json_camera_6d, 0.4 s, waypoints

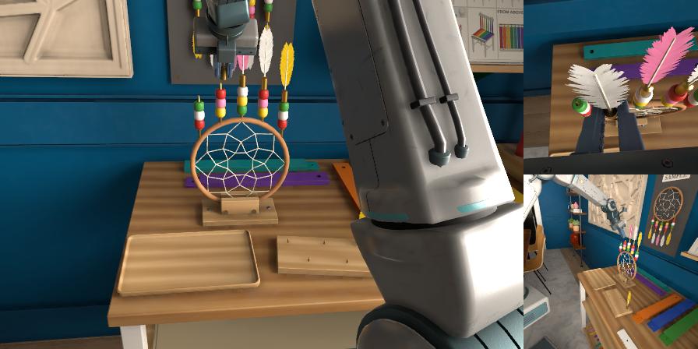R -76 -208 848, -12 41 91, 99 -2 14, 12. Base. Camera 590, 5 -88 -48
{"arm": {"position": [-0.076, -0.208, 0.848], "rotation": [-0.072, -0.913, 0.401, 0.990, -0.017, 0.140], "gripper": 0.012}, "base": [0.000, 0.000, 0.000]}

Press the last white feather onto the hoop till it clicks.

{"arm": {"position": [-0.085, -0.217, 0.871], "rotation": [-0.071, -0.915, 0.397, 0.990, -0.016, 0.141], "gripper": 0.000}, "base": [0.000, 0.000, 0.000]}
